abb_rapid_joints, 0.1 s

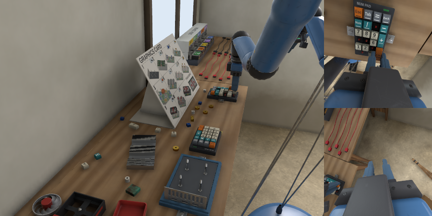R joints 29 -8 138 0 -95 0, 411 -398 191, 50 -27 -82, -48 -88 0, 28. L joints -40 28 70 0 -98 72, 477 -124 47, 0 0 -100, 53 -85 0, 17. Torso joints 702. Base. Camera -238 895 564, 69 -56 -47, -63 -78 0
T_ROB_R: MoveAbsJ [29.0,-8.4,138.1,0.2,-95.2,-0.4], vmax, fine, tool0;
T_ROB_R: g_MoveTo 27.5;
T_ROB_L: MoveAbsJ [-40.4,27.9,70.1,0.3,-98.0,72.4], vmax, fine, tool0;
T_ROB_L: g_MoveTo 17.1;
Set_torso [701.6];
Set_base [0.0,0.0,0.0];

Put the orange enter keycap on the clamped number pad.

T_ROB_L: MoveAbsJ [-40.6,28.0,69.8,-0.3,-97.7,72.5], vmax, fine, tool0;
T_ROB_L: g_MoveTo 32.6;
Set_base [-0.1,0.1,0.0];
